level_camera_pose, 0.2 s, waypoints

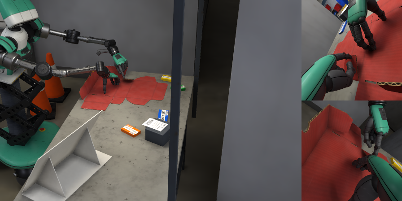R -261 1276 2259, 3 100 2, 41 -3 91, 96, tips 16 -12 122, 21 106 124, 4 107 125, -13 107 122, -28 104 102. L -190 1259 2412, 24 97 -6, -46 17 87, 0, tips 33 -78 94, 32 -119 117, 5 -40 64, -10 -38 59, -22 -38 54. Base. Camera 2071, 0 52 85, 100 0 0
R435819815503600502541497591096t500500500i500500500m500500500r500500500l500500500 L452815853524597494454517587000t500500500i500500500m500500500r500500500l500500500 B500500500

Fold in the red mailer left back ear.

R434825815500600500542500591096t503504501m499502502l500500501 L453820851523597494454516587000i496507503m500500501r500500501
